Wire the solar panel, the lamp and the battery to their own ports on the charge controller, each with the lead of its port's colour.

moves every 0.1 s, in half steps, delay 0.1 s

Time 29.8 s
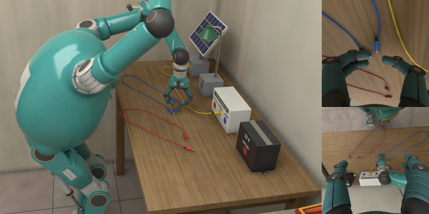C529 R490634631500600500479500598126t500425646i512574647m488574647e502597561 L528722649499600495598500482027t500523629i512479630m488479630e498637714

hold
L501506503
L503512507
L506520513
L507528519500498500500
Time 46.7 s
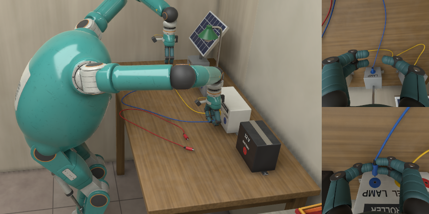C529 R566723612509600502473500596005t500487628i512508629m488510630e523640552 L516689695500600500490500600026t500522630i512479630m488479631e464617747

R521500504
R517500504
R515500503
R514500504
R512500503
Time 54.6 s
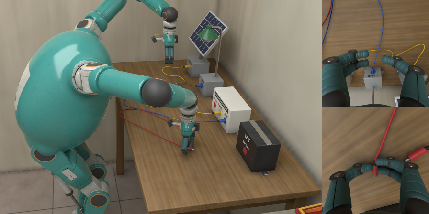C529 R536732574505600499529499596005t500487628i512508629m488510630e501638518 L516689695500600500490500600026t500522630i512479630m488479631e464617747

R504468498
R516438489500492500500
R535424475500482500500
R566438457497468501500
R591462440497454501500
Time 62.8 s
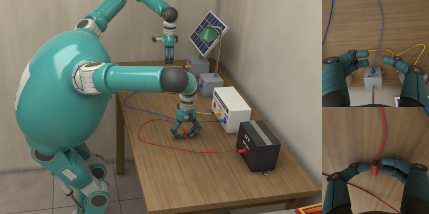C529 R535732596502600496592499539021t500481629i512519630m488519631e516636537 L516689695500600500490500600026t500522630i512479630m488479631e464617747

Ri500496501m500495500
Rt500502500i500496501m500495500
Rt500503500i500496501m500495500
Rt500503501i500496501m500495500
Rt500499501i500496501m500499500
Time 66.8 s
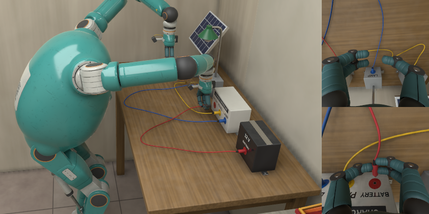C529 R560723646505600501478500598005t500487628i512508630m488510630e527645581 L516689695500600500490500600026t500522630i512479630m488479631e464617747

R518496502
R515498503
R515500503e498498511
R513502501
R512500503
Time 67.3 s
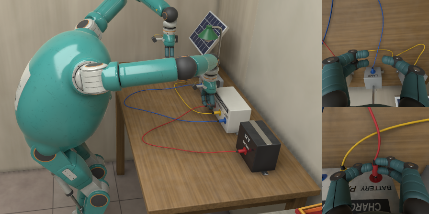C529 R565723646505600501478500598005t500487628i512508630m488510630e527646583 L516689695500600500490500600026t500522630i512479630m488479631e464617747

R515500503
R519498503
R519500503
hold
R512500500
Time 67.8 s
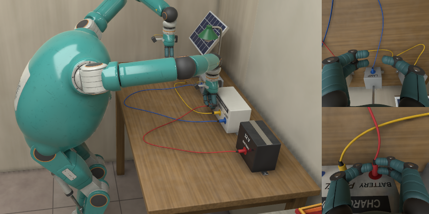C529 R567723647505600501478500597005t500487628i512508630m488510630e527647585 L516689695500600500490500600026t500522630i512479630m488479631e464617747

hold
hold
R503500499
R497500498
R497500498
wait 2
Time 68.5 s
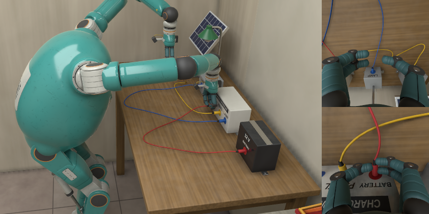C529 R567723647505600501478500598005t500487628i512508630m488511630e527646584 L516689695500600500490500600026t500522630i512479630m488479631e464617747

hold
Rt500512492i500491494m500489493
Rt500500499i500503499m500501498
Rt500491503i500512501m500509500
Rt500490503i500513501m500510500
Rt500490503i500512501m500510501
Rt500496499i500505500m500505500
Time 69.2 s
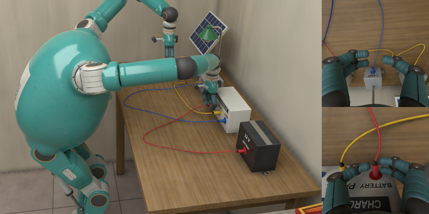C529 R566723647505600501478500598022t500479631i512518631m488519630e527646584 L516689695500600500490500600026t500522630i512479630m488479631e464617747

Rt500500499m500501500
Rt500501499
hold
R500498500
R497486501
R489470498
R463450491
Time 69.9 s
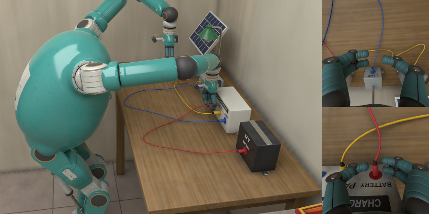C529 R566721647505600501478500598027t500477630i512521631m488521630e527646584 L516689695500600500490500600026t500522630i512479630m488479631e464617747

R436436485e492444457
R413432480501500503500e488436452
R400438478498500506500e485440453
R401446477497500508500e484452459
R410448480497500508500e483458463
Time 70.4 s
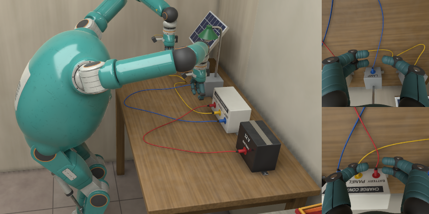C529 R548706643504600501478500598027t500477630i512521631m488521630e524632573 L516689695500600500490500600026t500522630i512479630m488479631e464617747

R432466484e489474481
R458476492500500504500
R482486498
hold
R500502500499500502500
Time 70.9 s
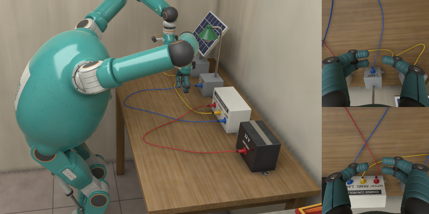C529 R533697639501600501478500598027t500477630i512521631m488521630e521625567 L516689695500600500490500600026t500522630i512479630m488479631e464617747

hold
hold
hold
hold
hold
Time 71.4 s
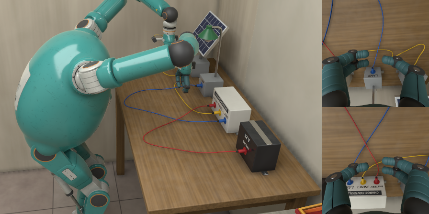C529 R532697639500600500478500598027t500477630i512521631m488521630e521625567 L516689695500600500490500600026t500522630i512479630m488479631e464617747

hold
hold
hold
hold
hold
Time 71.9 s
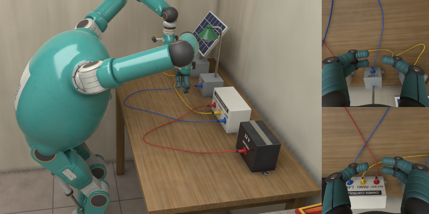C529 R532698639500600500478500598027t500477630i512521631m488521630e521625567 L516689695500600500490500600026t500522630i512479630m488479631e464617747

done
